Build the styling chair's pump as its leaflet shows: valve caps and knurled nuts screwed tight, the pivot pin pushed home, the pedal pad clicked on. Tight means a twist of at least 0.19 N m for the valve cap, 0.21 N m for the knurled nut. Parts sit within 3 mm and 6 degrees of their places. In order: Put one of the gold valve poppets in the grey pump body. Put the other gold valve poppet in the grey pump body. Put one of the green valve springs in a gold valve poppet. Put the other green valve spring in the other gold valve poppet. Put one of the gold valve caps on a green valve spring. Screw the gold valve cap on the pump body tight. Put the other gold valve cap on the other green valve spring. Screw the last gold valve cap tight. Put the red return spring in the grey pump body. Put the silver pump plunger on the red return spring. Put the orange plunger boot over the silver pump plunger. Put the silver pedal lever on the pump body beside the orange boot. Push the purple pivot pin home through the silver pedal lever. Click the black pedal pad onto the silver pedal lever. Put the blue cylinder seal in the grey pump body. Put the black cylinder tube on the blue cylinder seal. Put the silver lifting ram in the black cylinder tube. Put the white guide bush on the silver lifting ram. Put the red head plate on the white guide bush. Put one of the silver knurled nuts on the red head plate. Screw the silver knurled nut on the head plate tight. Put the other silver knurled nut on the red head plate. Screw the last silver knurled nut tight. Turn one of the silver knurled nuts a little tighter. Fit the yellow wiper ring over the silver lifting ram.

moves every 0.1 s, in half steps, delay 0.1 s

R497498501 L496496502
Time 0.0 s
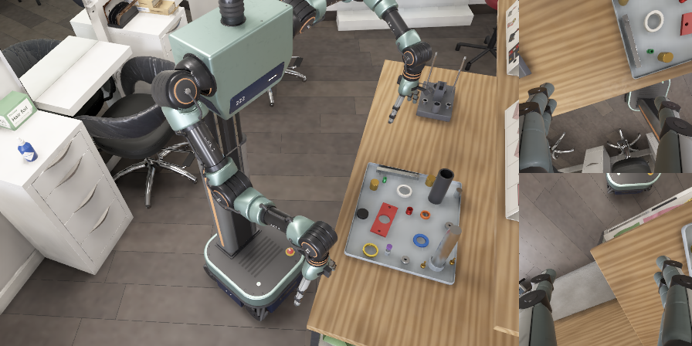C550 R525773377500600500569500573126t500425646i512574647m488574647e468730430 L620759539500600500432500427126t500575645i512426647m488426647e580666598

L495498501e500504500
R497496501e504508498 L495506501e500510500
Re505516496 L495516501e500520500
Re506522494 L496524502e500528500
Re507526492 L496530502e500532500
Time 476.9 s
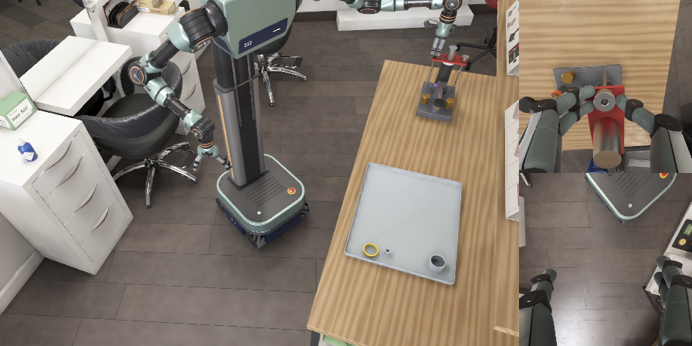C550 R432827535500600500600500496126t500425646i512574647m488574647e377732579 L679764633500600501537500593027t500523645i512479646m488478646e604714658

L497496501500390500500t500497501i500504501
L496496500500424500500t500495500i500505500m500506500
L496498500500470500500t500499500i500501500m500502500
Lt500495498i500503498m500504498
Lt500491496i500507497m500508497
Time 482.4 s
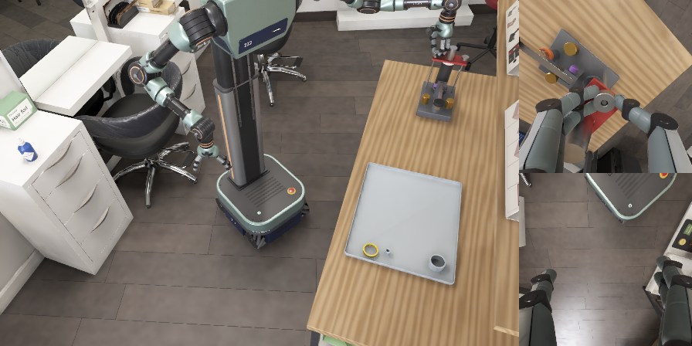C550 R432827535500600500600500496126t500425646i512574647m488574647e377732579 L679764633500600500482500598017t500518645i512484646m488483646e604714659

L500496500500612500500t500491497i500507498
L500496500500612500500t500490497i500508498m500508498
L498498499500612500500t500488496i500510497m500509497
L498498499500612500500
L499496497500610500500t500490496i500508497m500508497
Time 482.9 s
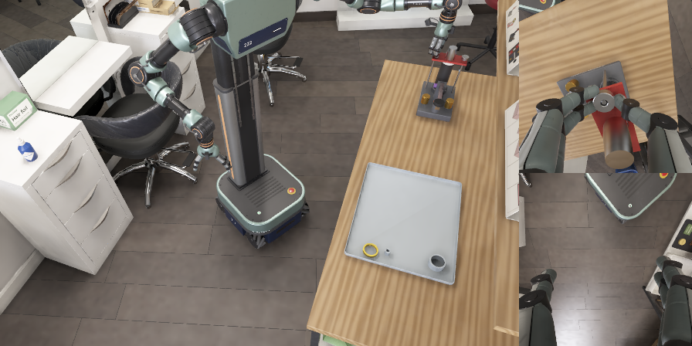C550 R432827535500600500600500496126t500425646i512574647m488574647e377732579 L679764633500600500575500566017t500518645i512484646m488483647e604714658

L498496499500574500500t500496498i500503499m500503499
L497498498500526500500t500501500i500499500m500499500
L496496500501466498500t500502500i500498500m500498500
L497496501501418498500t500503500i500497500m500497500
L497498501498394499500t500503500i500496500m500496500
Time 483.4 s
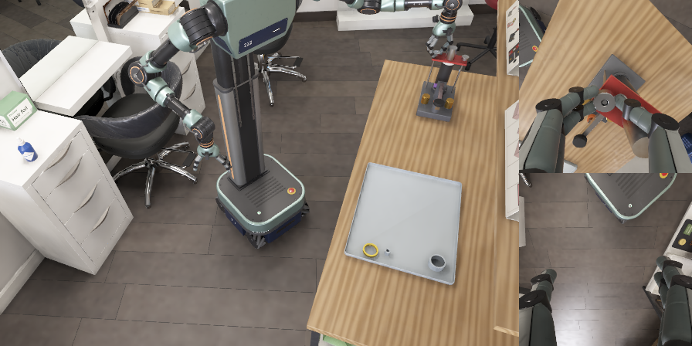C550 R432827535500600500600500496126t500425646i512574647m488574647e377732579 L679764633500600501596500529021t500520645i512483647m488482647e604714658

L496498502498388499500t500504500i500494500m500495500
L496498502500390500500t500503500i500495500
L496498502500388500500i500497500m500498500
L495498501500384500500t500495500i500505500m500505500
L495496501500388500500t500495500i500505500m500505500
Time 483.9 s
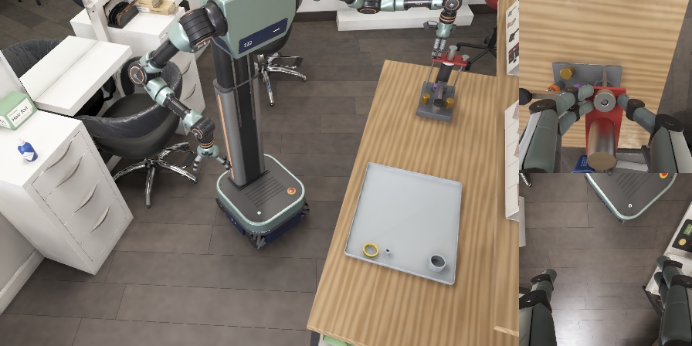C550 R432827535500600500600500496126t500425646i512574647m488574647e377732579 L679764633500600500526500597031t500525645i512476647m488477647e604714658

L496496500500410500500i500505500m500505500
L497496501500452500500t500495500i500505500m500505500
L497498501i500505500m500505500
Lt500496499i500503499m500503499
Lt500492496i500506497m500506497
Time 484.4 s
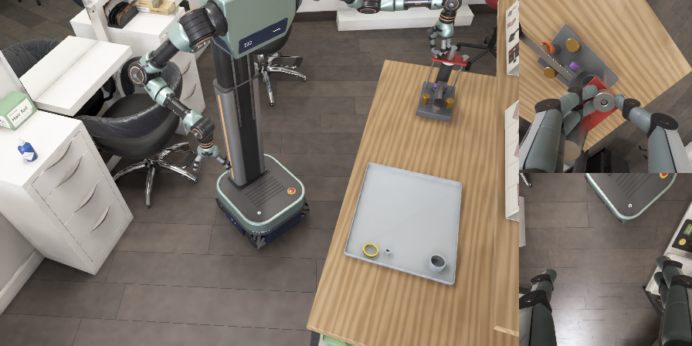C550 R432827535500600500600500496126t500425646i512574647m488574647e377732579 L679764633499600500464500593020t500520646i512482647m488482647e604714659

L497498501500520500500t500486494i500510496m500511496
L499498502500564500500t500481491i500515494m500515494
L499496502500600500500t500481491i500515494m500515494
L500496500500614500500t500480491i500515494m500516494
L498496499500614500500t500481492
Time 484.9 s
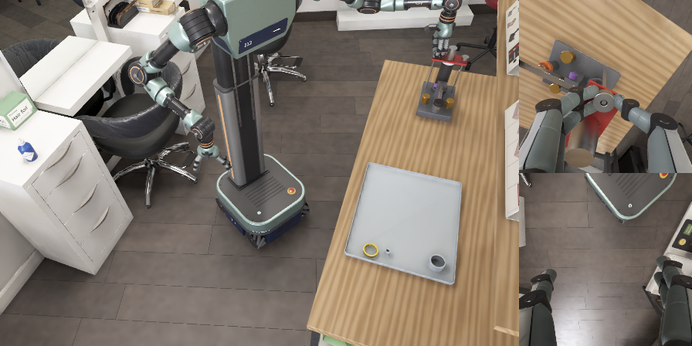C550 R432827535500600500600500496126t500425646i512574647m488574647e377732579 L679764633499600500504500600017t500517644i512484646m488483646e604714658

L498496499500614500500
L498496499500612500500
L497496498500612500500
L497496498500606500500t500485494i500511496m500512496
L497496498500568500500t500495498i500504499m500504499
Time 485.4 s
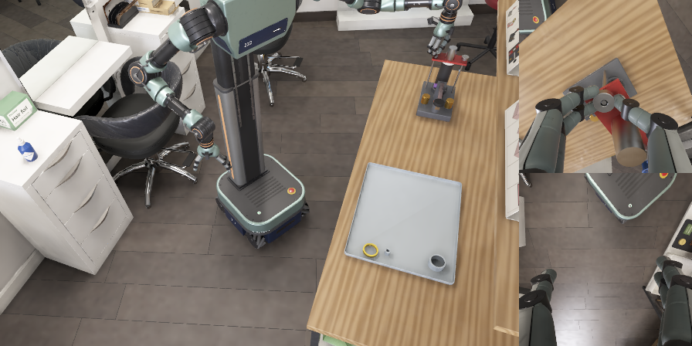C550 R433827535500600500600500496126t500425646i512574647m488574647e377732579 L679764633500600500589500546016t500518645i512484646m488484646e604714658

L497496498500520500500t500501500i500499500m500499500
L496496500500460500500t500502500i500498500m500498500
L497496501498412499500t500503500i500497500m500496500
L496496502501390498500t500503500i500497500m500496500
L495496504500386500500i500497500
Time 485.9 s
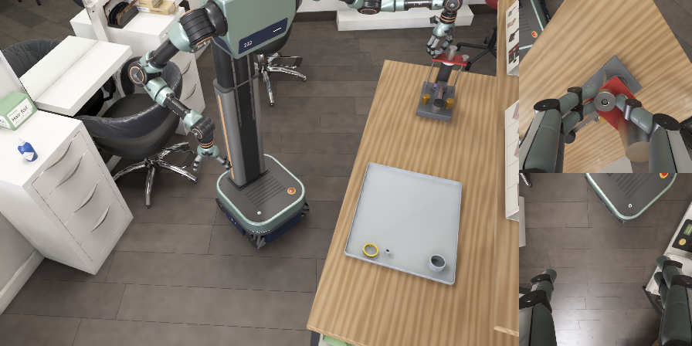C550 R432827535500600500600500496126t500425646i512574647m488574647e377732579 L679764632500600500588500548022t500521645i512481646m488482646e604714658

L496498502500388500500i500497500m500497500
L496498502500388500500t500499500i500501500m500501500
L496498500500386500500t500496500i500504500m500505500
L495496501500386500500m500505500
L495496501500414500500t500496500i500504500m500505500
